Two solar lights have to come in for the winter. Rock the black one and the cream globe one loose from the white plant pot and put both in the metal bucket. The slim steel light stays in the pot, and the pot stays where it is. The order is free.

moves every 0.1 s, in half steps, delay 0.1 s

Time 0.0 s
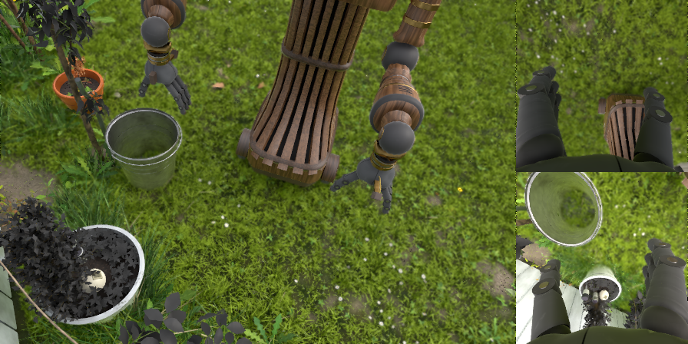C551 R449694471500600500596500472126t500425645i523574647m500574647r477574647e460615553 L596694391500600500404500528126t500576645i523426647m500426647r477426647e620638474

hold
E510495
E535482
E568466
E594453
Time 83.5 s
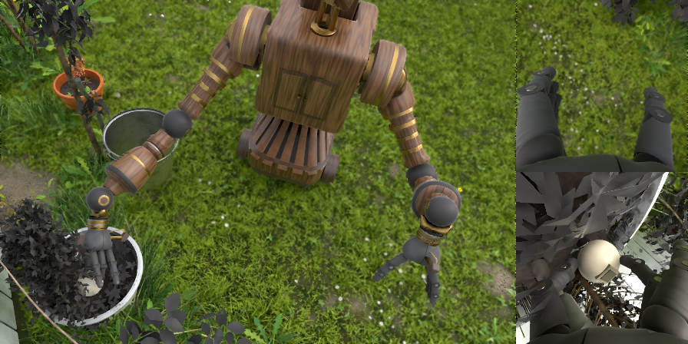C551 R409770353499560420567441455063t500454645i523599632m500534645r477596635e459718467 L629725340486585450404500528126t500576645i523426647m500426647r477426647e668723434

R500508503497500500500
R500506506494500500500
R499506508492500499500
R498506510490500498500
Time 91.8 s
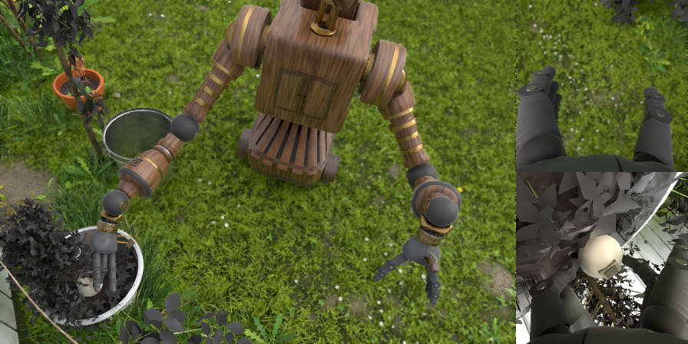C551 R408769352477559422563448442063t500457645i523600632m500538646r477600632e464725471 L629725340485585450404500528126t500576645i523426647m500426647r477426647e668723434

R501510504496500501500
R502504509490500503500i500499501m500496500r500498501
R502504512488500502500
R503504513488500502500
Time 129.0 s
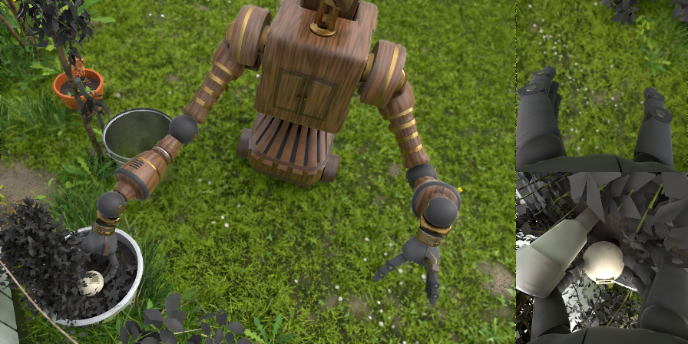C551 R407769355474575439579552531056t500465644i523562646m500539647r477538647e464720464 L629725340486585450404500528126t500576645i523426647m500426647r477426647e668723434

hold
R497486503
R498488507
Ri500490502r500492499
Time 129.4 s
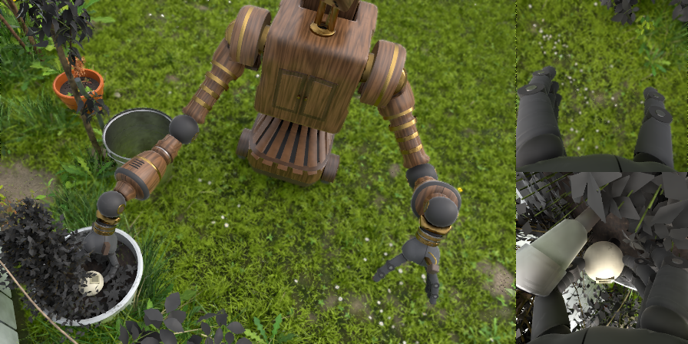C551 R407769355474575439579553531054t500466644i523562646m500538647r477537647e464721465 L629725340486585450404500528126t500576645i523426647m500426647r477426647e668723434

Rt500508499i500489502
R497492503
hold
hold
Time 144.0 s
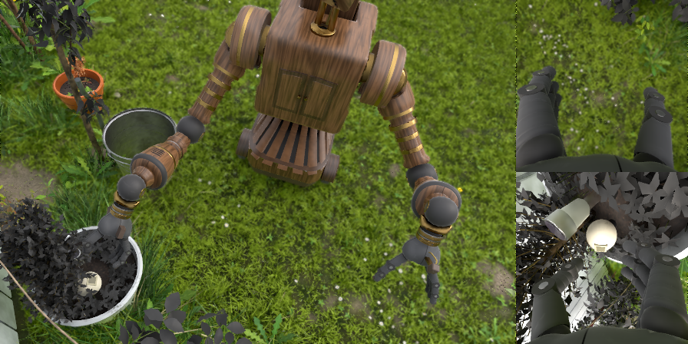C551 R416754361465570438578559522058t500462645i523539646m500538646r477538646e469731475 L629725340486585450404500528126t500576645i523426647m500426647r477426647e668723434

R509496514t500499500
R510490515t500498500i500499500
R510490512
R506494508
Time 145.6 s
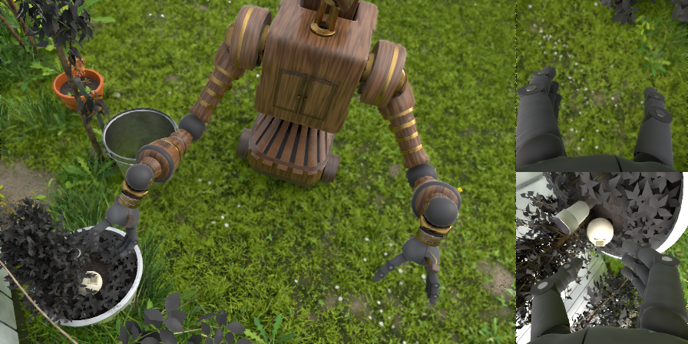C551 R421749368464570438578559522060t500461645i523538647m500538647r477538646e469734481 L629725340486585450404500528126t500576645i523426647m500426647r477426647e668723434

R489504499499496498500t500512500i500488500m500488500r500488500
R487504498497494497500t500512500i500488500m500488500r500488500
R487504498499494496500t500512500i500488500m500488500r500488500
Rt500499500i500488500m500488500r500488500
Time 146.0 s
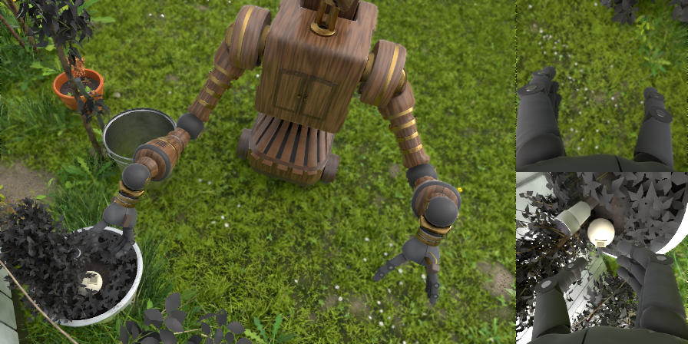C551 R418750367468570436578558524037t500471645i523526647m500526646r477526646e466733482 L629725340486585450404500528126t500576645i523426647m500426647r477426647e668723434

R497502500t500503500i500499500m500499500r500499500
Rt500508498i500497499m500497499r500497499
Rt500515496i500496498m500496498r500497498
Rt500515495i500494498r500494498
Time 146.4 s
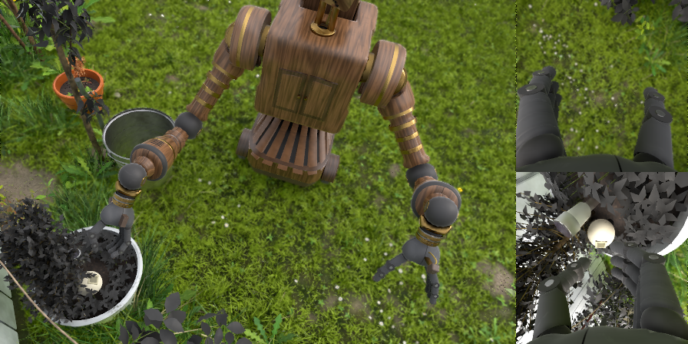C551 R418750367468570436578557524028t500475644i523521646m500521646r477521646e466733481 L629725340486585450404500528126t500576645i523426647m500426647r477426647e668723434

Rt500511497i500495499m500495499r500495499
Ri500496500m500496500r500496500
Rt500504500i500496500m500496500r500497500
Rt500504500m500496500r500497500
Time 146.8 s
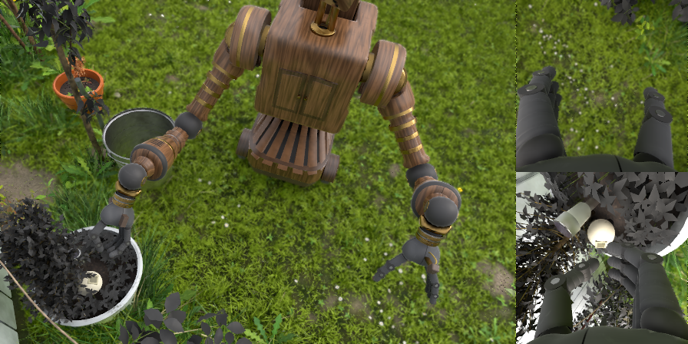C551 R418750367468570436578558524010t500488641i523515645m500515645r477516645e466733481 L629725340486585450404500528126t500576645i523426647m500426647r477426647e668723434

Rt500504500i500496500m500496500r500496500
hold
Rt500492504i500503502m500503502r500503502
Rr500504502
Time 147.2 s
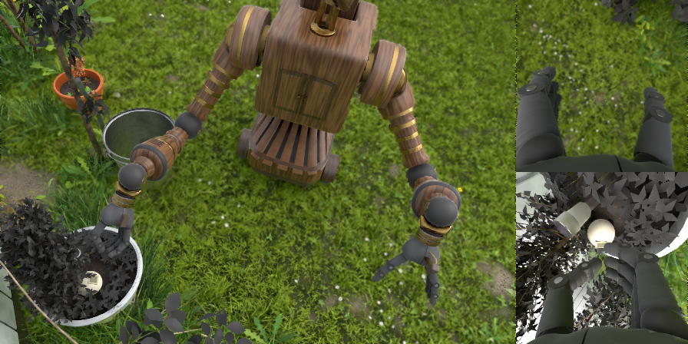C551 R418750367468570436578558524002t500492641i523511645m500511645r477512645e466733481 L629725340486585450404500528126t500576645i523426647m500426647r477426647e668723434

Rm500505501
Rm500504501
R493504498499498498500i500501500
R486508496497496497500
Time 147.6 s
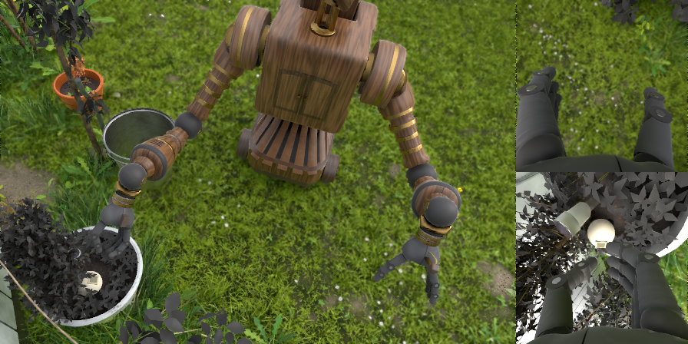C551 R418750367469570436578557524015t500483645i523515647m500516646r477516647e465733482 L629725340486585450404500528126t500576645i523426647m500426647r477426647e668723434

R483508496496494495500
R483508496498494494500
R487506498
hold
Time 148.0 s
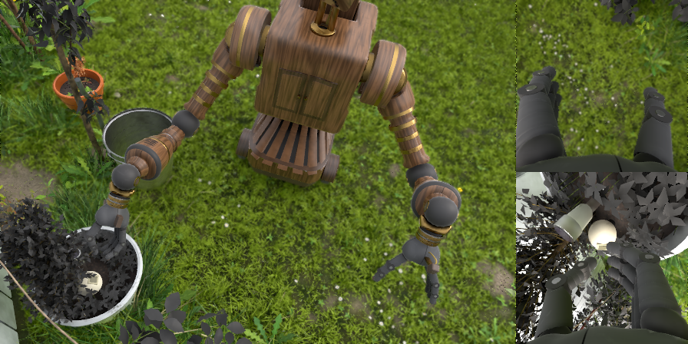C551 R414752366473570433579555526016t500483645i523516647m500517647r477516647e462731482 L629725340486585450404500528126t500576645i523426647m500426647r477426647e668723434

Rm500499500
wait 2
R496504498499500498500
R490508495497498497500
R486508493497498497500
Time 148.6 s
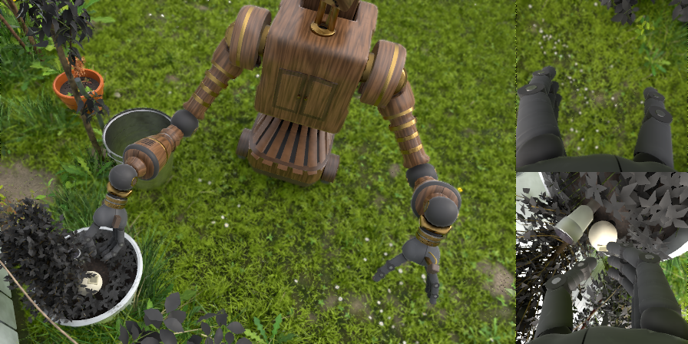C551 R414753366474569433580555526016t500483645i523516647m500516647r477515646e462730482 L629725340486585450404500528126t500576645i523426647m500426647r477426647e668723434

R486508493497498497500
R490506495
hold
Rr500503501
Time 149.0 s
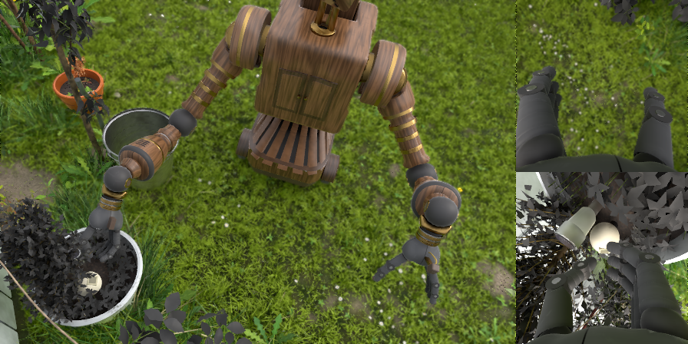C551 R411754364476569431580554526016t500483645i523516647m500516647r477514646e461729481 L629725340486585450404500528126t500576645i523426647m500426647r477426647e668723434

Rr500504501
hold
R497506497502500499500r500505501
R494508492500498497500
R491512489r500505502
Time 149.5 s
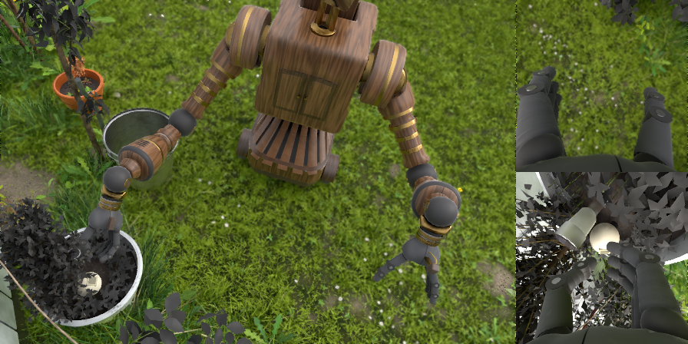C551 R411754364477569431580553527016t500483645i523516647m500516647r477515645e460728480 L629725340486585450404500528126t500576645i523426647m500426647r477426647e668723434

R488514492502500499500
R492514494
R496508495r500504503
hold
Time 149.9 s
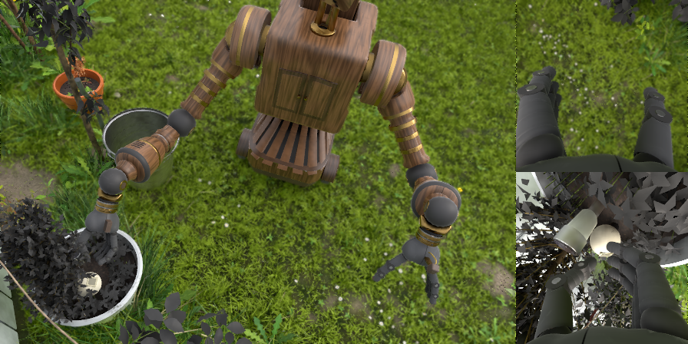C551 R410756363479569431581552527015t500483645i523516647m500516647r477517646e460727478 L629725340486585450404500528126t500576645i523426647m500426647r477426647e668723434

hold
R496506495
R495510491r500502501
R495514488r500501501
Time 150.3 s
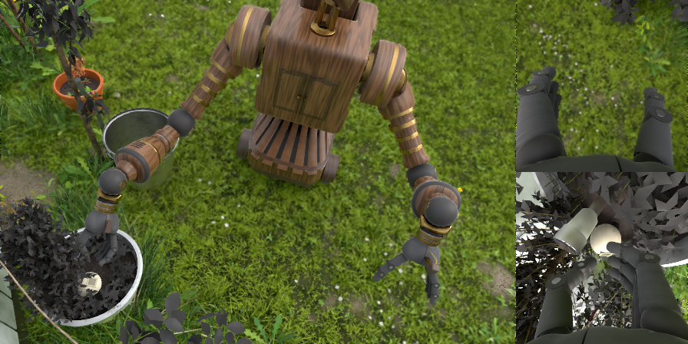C551 R409756362479569431581552527015t500483645i523516647m500516647r477518647e460727478 L629725340486585450404500528126t500576645i523426647m500426647r477426647e668723434

R494516487
R494516490
hold
Rr500505504
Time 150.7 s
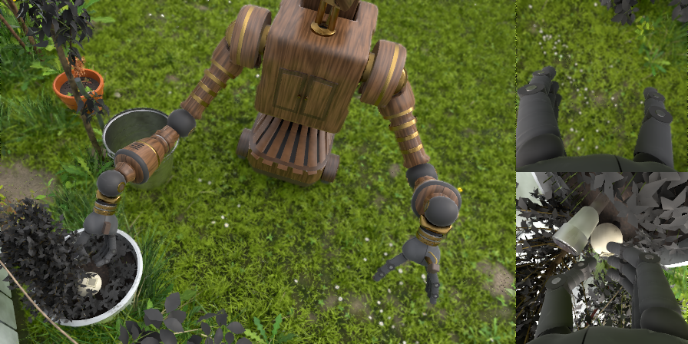C551 R409756361480569431581552528015t500483645i523516647m500516647r477514645e460726477 L629725340485585450404500528126t500576645i523426647m500426647r477426647e668723434

hold
R496514495r500506505
R498508501
R502502509r500507505
R501502507r500508504
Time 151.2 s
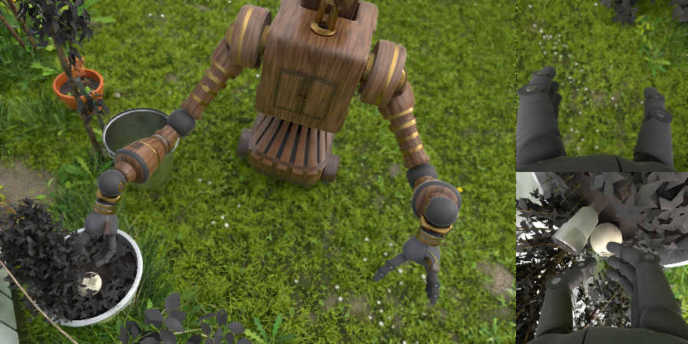C551 R410756362479569431581552527015t500483645i523516647m500516647r477516648e460727478 L629725340486585450404500528126t500576645i523426647m500426647r477426647e668723434

R500500503r500507503
Rr500505501
Rr500504501
R501500502
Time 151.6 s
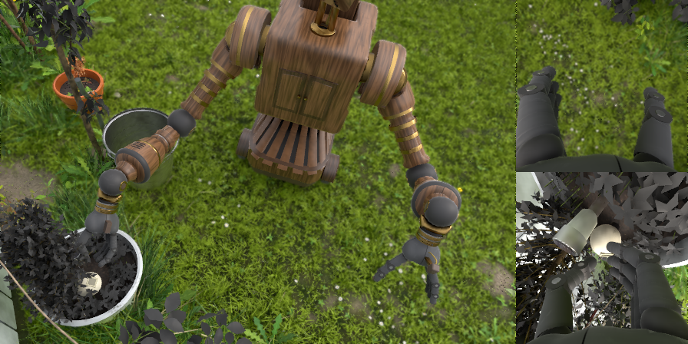C551 R410756362479569431581552527015t500483645i523516647m500516647r477519649e460727478 L629725340486585450404500528126t500576645i523426647m500426647r477426647e668723434

R508494506500502503500r500502500
R513488512
R509490511r500500499
Rr500499499
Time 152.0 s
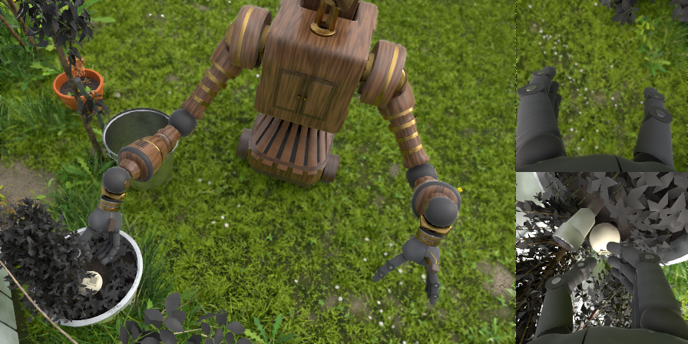C551 R411754364477569431580553526016t500483645i523516647m500516647r477521649e461729481 L629725340486585450404500528126t500576645i523426647m500426647r477426647e668723434

Rr500498498
Rr500497498
R503498500501500502500r500497498
R512490505501502504500
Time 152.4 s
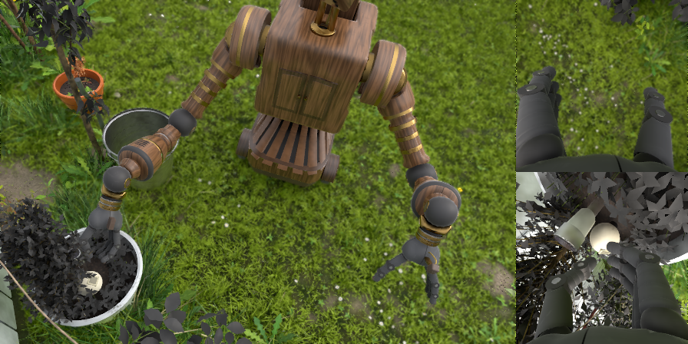C551 R412754365476569432580554527016t500483645i523516647m500516647r477517646e461729481 L629725340486585450404500528126t500576645i523426647m500426647r477426647e668723434

R519486510502504506500r500498499
R515488508
hold
R500500500r500499500
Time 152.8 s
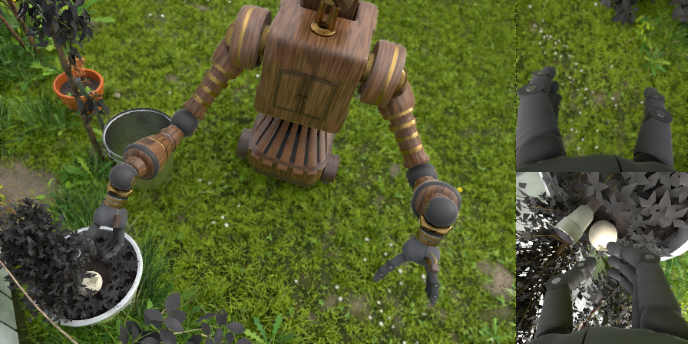C551 R414752366474569433579555526016t500483645i523516647m500516647r477516646e462731482 L629725340486585450404500528126t500576645i523426647m500426647r477426647e668723434

hold
Rr500500501
Rr500501501
R508496501503502503500
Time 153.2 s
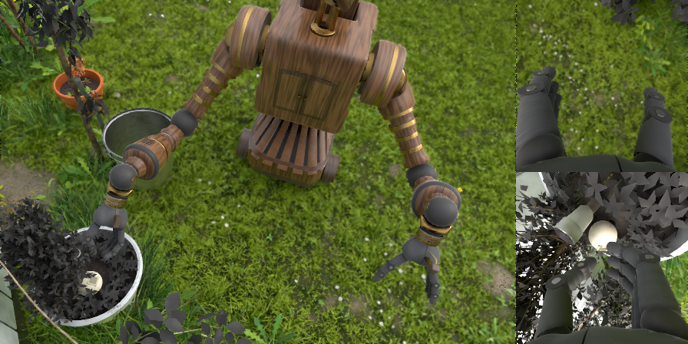C551 R414752366474569433579555526016t500483645i523516647m500516647r477515646e462731482 L629725340486585450404500528126t500576645i523426647m500426647r477426647e668723434

R522488505504508507500
R525486505504508507500r500501501
R511492504
Rr500501500
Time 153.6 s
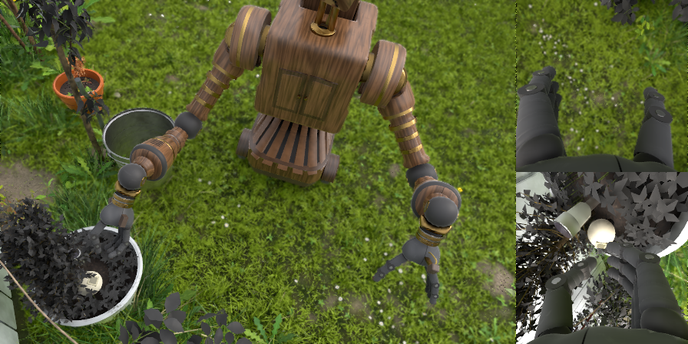C551 R418750367468570436578558524016t500483645i523516647m500516647r477516647e466733482 L629725340486585450404500528126t500576645i523426647m500426647r477426647e668723434

R500500500
hold
R500494497504502499500
R498486494509506498500
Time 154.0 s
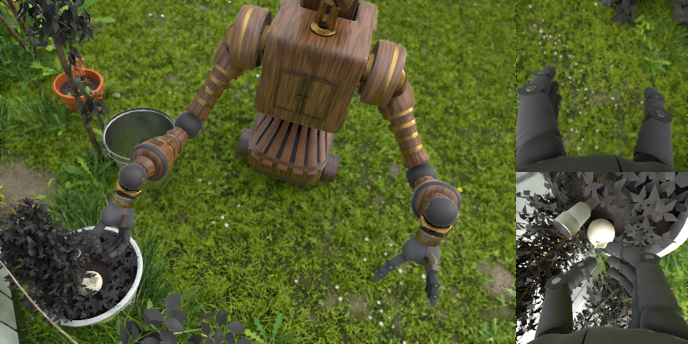C551 R418750367468571437578557524015t500483645i523516647m500516647r477516647e466733481 L629725340486585450404500528126t500576645i523426647m500426647r477426647e668723434

R494484492509506498500
R491492492506502498500
R488498492504500499500
R488500492
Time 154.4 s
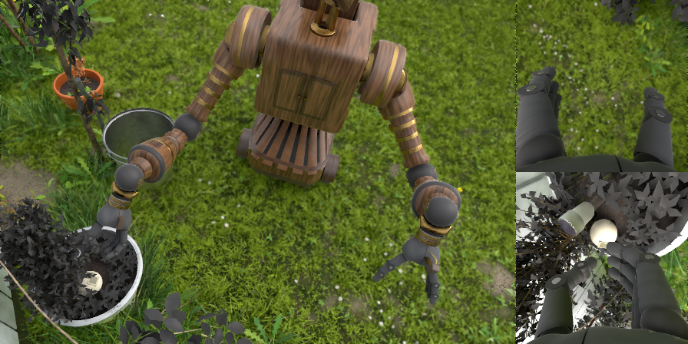C551 R416748365468574441580555525015t500483645i523516647m500516647r477516647e466729476 L629725340486585450404500528126t500576645i523426647m500426647r477426647e668723434

R488502492502498499500
R487504490
R485506492500500497500
R485510492m500501500
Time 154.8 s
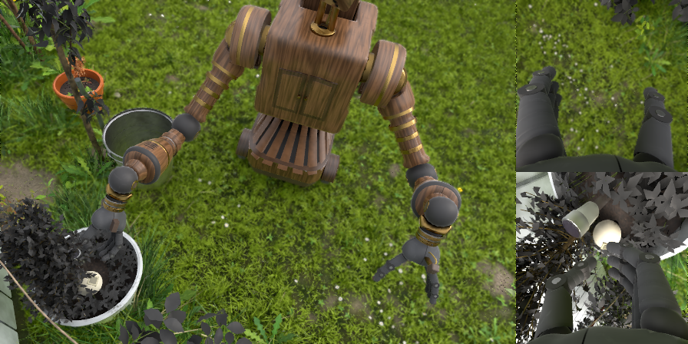C551 R413749363469575442580554526015t500483645i523516647m500515647r477516647e464727473 L629725340486585450404500528126t500576645i523426647m500426647r477426647e668723434

R489508493502500499500
R495504497
hold
Rm500502500
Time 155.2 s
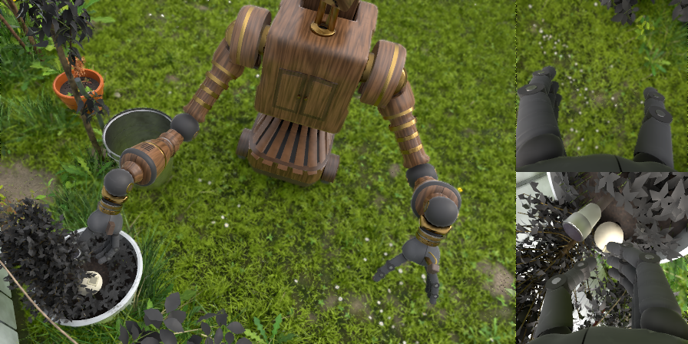C551 R412750362470576442581553527014t500483645i523516647m500515646r477516647e464726472 L629725340486585450404500528126t500576645i523426647m500426647r477426647e668723434

hold
R498496501m500503501
R497488503
R496480501503502500500
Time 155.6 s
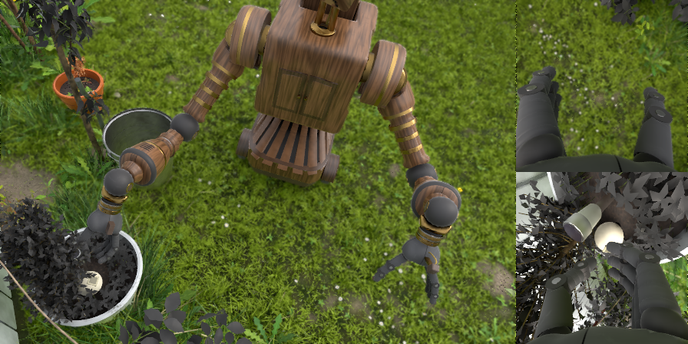C551 R411749363470576442581553527016t500483645i523516647m500517647r477516647e463726472 L629725340486585450404500528126t500576645i523426647m500426647r477426647e668723434

R494478502
R496484501
R498492501m500499500
R500496500
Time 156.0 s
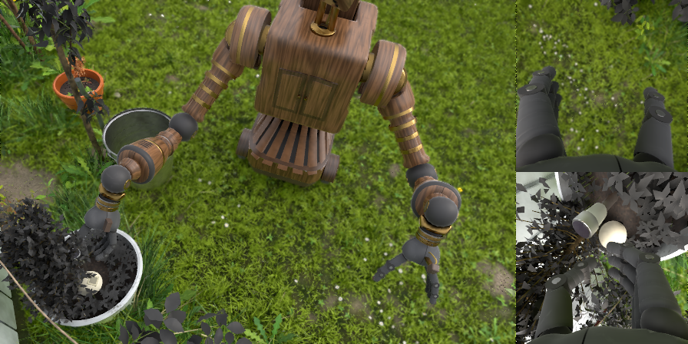C551 R411746363469576443581553527017t500483645i523516647m500517647r477516647e463724471 L629725340486585450404500528126t500576645i523426647m500426647r477426647e668723434

hold
hold
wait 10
R500486500500502503500
R501474502500502506500
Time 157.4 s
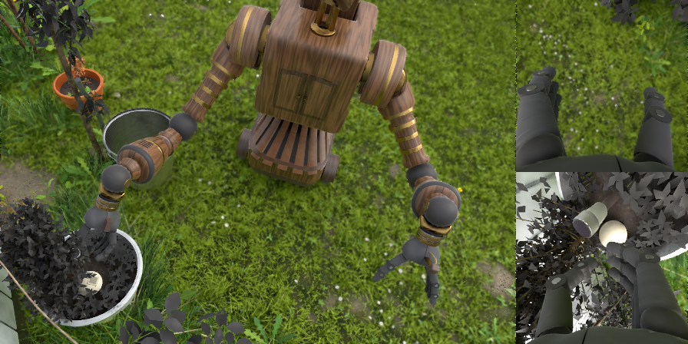C551 R410746363469576443581553527016t500483645i523516647m500516647r477516647e463724471 L629725340486585450404500528126t500576645i523426647m500426647r477426647e668723434

R503468500499500508500
R500472500501502507500
R492484494503502503500
R485496489504502499500
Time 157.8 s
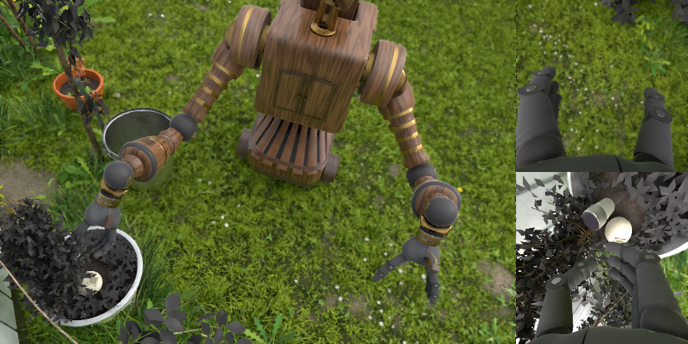C551 R410739363464575444578557526016t500483645i523516647m500516647r477516647e463723469 L629725340486585450404500528126t500576645i523426647m500426647r477426647e668723434

R488498489
hold
Rt500497501
hold
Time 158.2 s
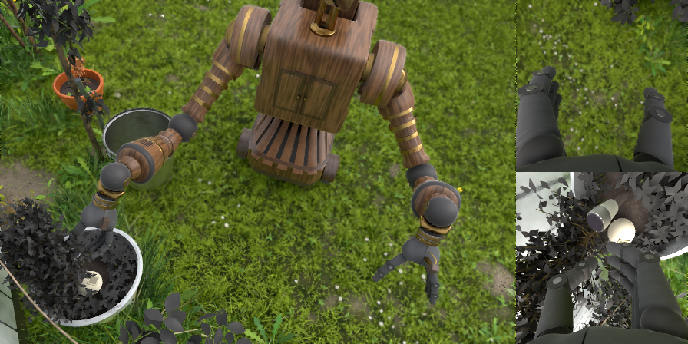C551 R409740362464575445579556525014t500485645i523516647m500516647r477516647e463722468 L629725340486585450404500528126t500576645i523426647m500426647r477426647e668723434

Rt500503501i500496500m500495500r500496500
R500492497t500505500i500495500r500495500
Rt500506500i500495500m500494500
R504496499501498502500t500506500i500495500m500494500r500495500
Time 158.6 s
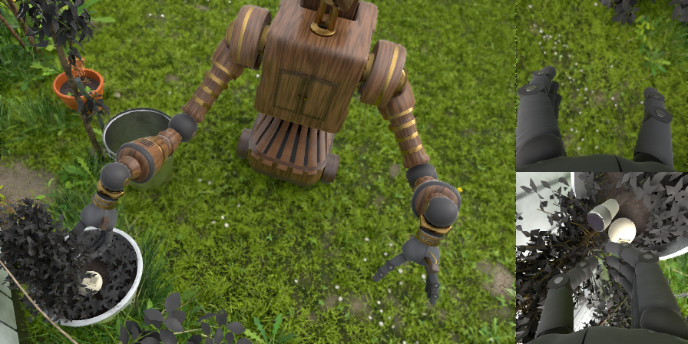C551 R409740362464575445579556525008t500487645i523512647m500513647r477513647e463722468 L629725340486585450404500528126t500576645i523426647m500426647r477426647e668723434

R504496502t500505500i500495500m500494500r500495500
R503498503501500502500t500505500i500495500m500494500r500495500
R503500503i500495500r500495500
Rt500503499i500498499m500498499r500499499
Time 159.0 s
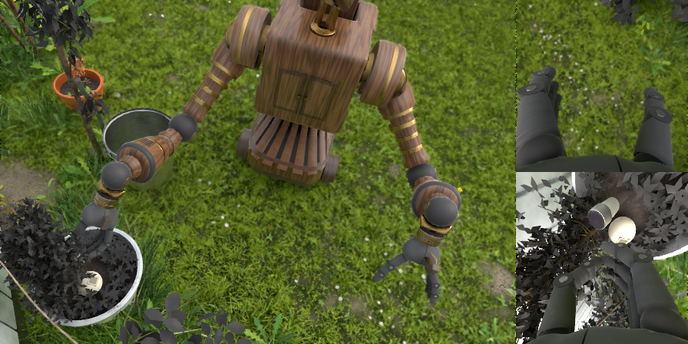C551 R409739362464575445578557526000t500492646i523506647m500507648r477508647e463723469 L629725340486585450404500528126t500576645i523426647m500426647r477426647e668723434

Rt500507497i500497499m500495498r500497499
Ri500497499m500494498r500497499
Rt500507497m500494498
hold
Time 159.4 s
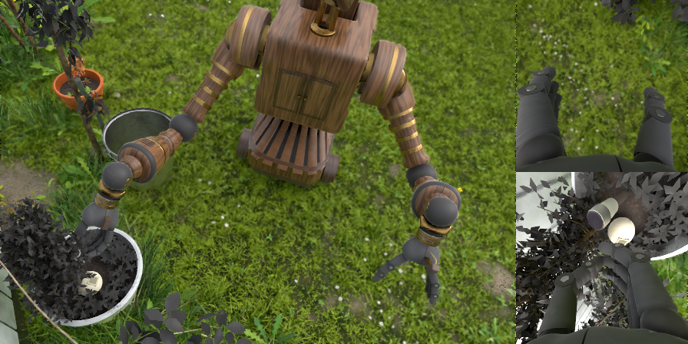C551 R410740362464575445578557526000t500494645i523504646m500508648r477506646e463723469 L629725340486585450404500528126t500576645i523426647m500426647r477426647e668723434

hold
R498498501t500505498
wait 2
R503488503500500503500
R507478505498500504500t500507497i500499499m500493497r500497499
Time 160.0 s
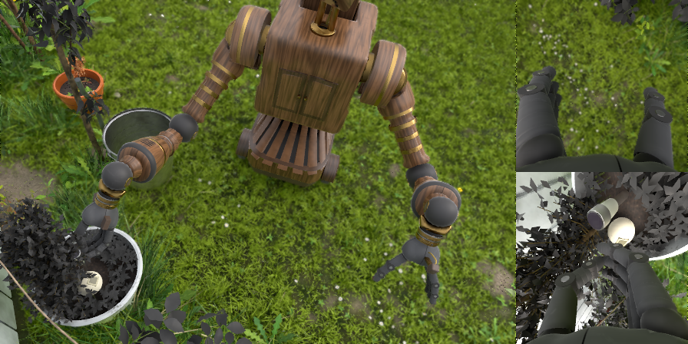C551 R410739362463575445578557526000t500494645i523503646m500508648r477506647e464723469 L629725340486585450404500528126t500576645i523426647m500426647r477426647e668723434

R508474504497500505500
R510478502498500504500t500506497
Rt500506497
R503494500t500507497m500491497r500499499
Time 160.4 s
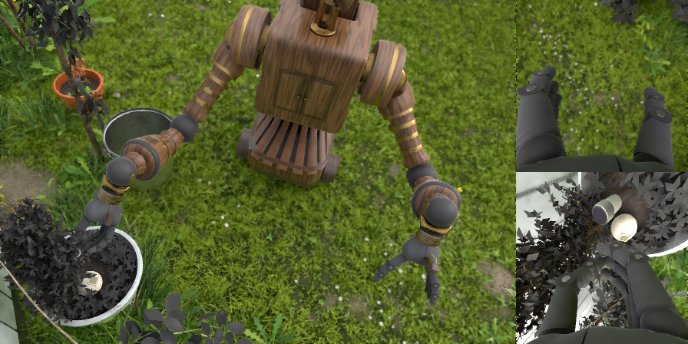C551 R411734363461573444576560525000t500495645i523502645m500508648r477503646e464724469 L629725340486585450404500528126t500576645i523426647m500426647r477426647e668723434

Rt500508496i500499500r500498499
Rm500491496
Rt500508496
Rt500506497i500501500m500492497r500501500
Rt500501499i500503501m500495498r500503501
R502500499t500500499r500504501
Rr500503501
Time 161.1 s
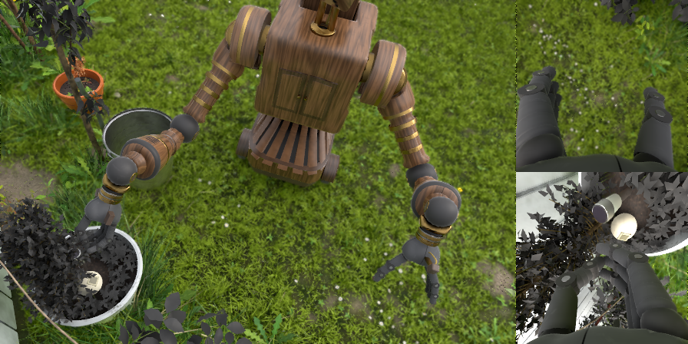C551 R411734363461573444576560525000t500494645i523503645m500508648r477504645e464724469 L629725340486585450404500528126t500576645i523426647m500426647r477426647e668723434

Rt500502499r500501501
hold
hold
R495506494509504498500
R491512489516508494500
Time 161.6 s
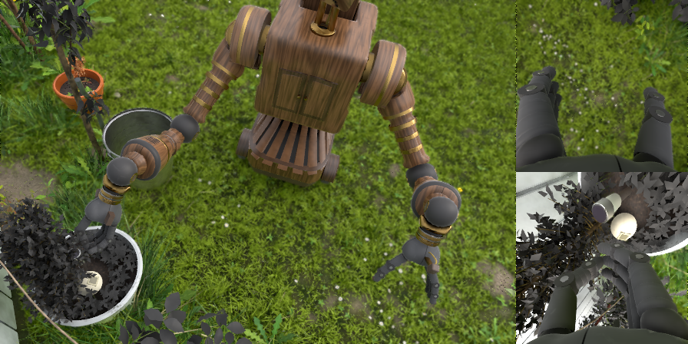C551 R412735362461575447577558526000t500494645i523503646m500508648r477505646e465723467 L629725340486585450404500528126t500576645i523426647m500426647r477426647e668723434

R491518489516510494500
R492520494513508494500t500503498i500499500m500494498r500499499
R496512495509504495500t500508496i500497499m500492497r500497499
Rt500512493i500495498m500491496r500497498
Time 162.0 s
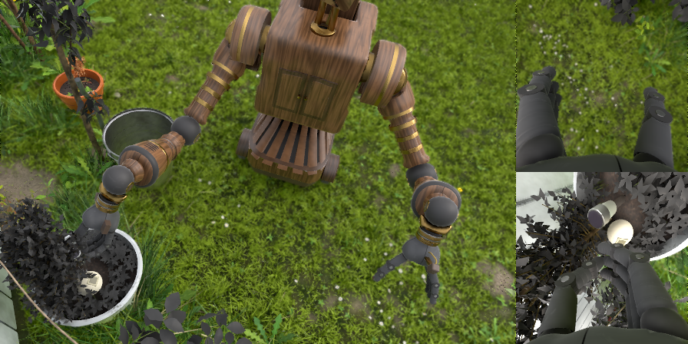C551 R411738361460580456580554526000t500494645i523503646m500507647r477502645e466718461 L629725340486585450404500528126t500576645i523426647m500426647r477426647e668723434

R497510500r500498499
Rt500512494m500490496
R501506502
R510506505
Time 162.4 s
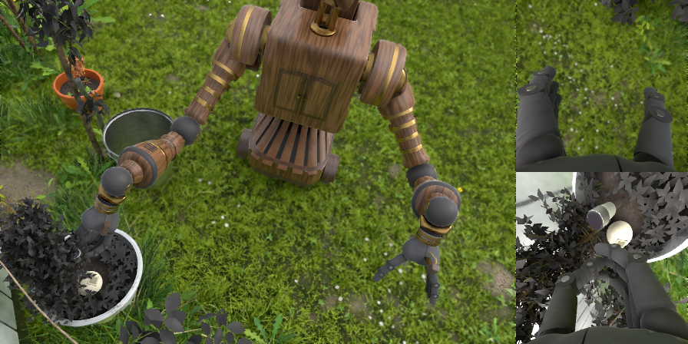C551 R410738361461581456580553527000t500496644i523499644m500508648r477498643e466718461 L629725340486585450404500528126t500576645i523426647m500426647r477426647e668723434

R518508509
R523508512
R523510512t500509496r500503502
R523512512m500489496
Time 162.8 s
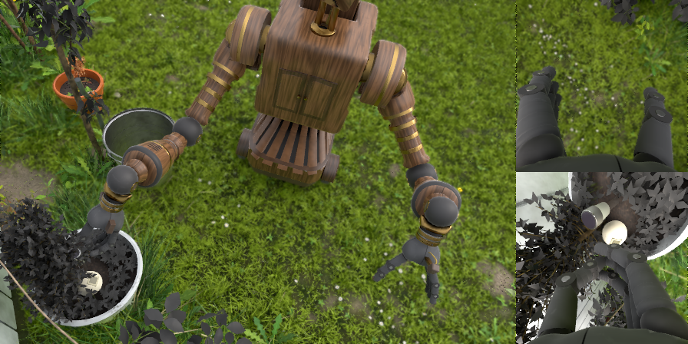C551 R415738363461581456580553526000t500497644i523499644m500509648r477496642e468721463 L629725340486585450404500528126t500576645i523426647m500426647r477426647e668723434

R522512510r500504502
R513510510t500507497i500501501m500490497r500505503
Ri500502501r500506503
R498508501t500506497m500491497
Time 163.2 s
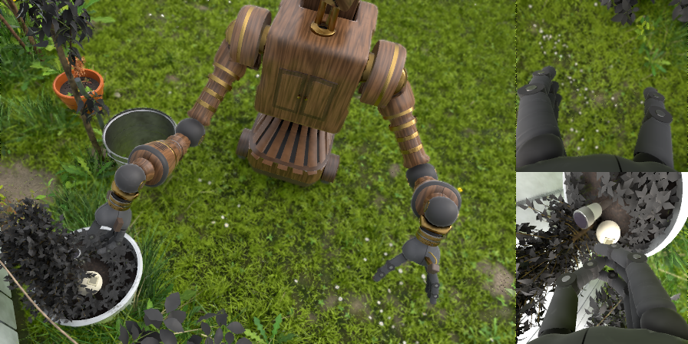C551 R418739365461581456581553527000t500496644i523501645m500509648r477496642e470724464 L629725340486585450404500528126t500576645i523426647m500426647r477426647e668723434

Rt500504498i500502501r500506503
hold
Rt500505498
Rt500504498i500501500m500492497r500507503
Rt500501500i500503501m500494498r500509504
Rt500500499m500495498
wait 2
Rt500502499i500499500r500506503
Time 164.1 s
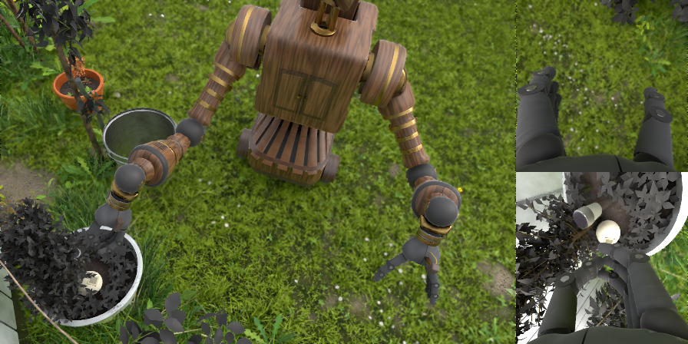C551 R418739364461581456581553527000t500494645i523503646m500508648r477498643e469724464 L629725340486585450404500528126t500576645i523426647m500426647r477426647e668723434

Rt500503499i500499500m500495498
R501510502t500502499r500506503
R508514504503502500500t500499499i500503500m500499498r500509503
R517518504504502499500t500493500i500508500m500504499r500513503
R519520504507502499500t500491500i500510500m500506499
R519522504507502499500t500493501i500507501m500504500r500514504
